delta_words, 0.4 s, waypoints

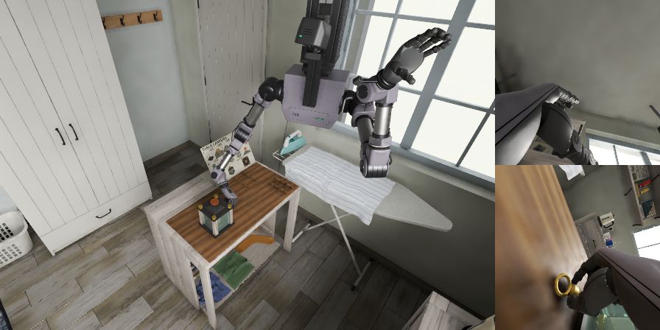R -111 1291 1227, -16 87 -47, 87 -11 -48, 8, tips 15 29 125, 22 61 126, 5 43 74, -11 40 67, -27 38 59. L 438 195 698, 6 -25 -97, -31 92 -26, 96, tips 15 12 123, 26 -105 124, 5 -106 125, -16 -106 122, -40 -102 103. Base. Camera 1322, 0 61 79, 100 0 0

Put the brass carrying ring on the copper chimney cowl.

R up 8 close 8t503523493i498478491m500500495r500500495l500500496 L right 0 B500500500
